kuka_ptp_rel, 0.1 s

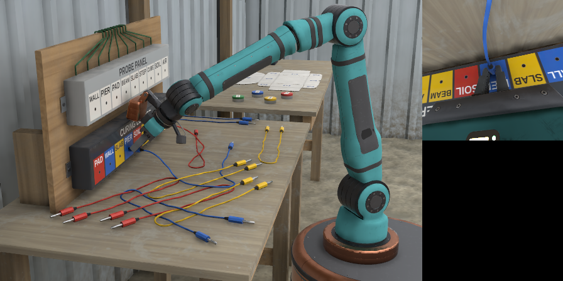R joints -20 7 107 -44 36 66, 811 180 80, 67 -19 -72, 27 96 -1, 15. Camera 594 1914 637, -1 -95 -30, -100 1 -1

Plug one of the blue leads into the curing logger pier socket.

GRIP(54.7)
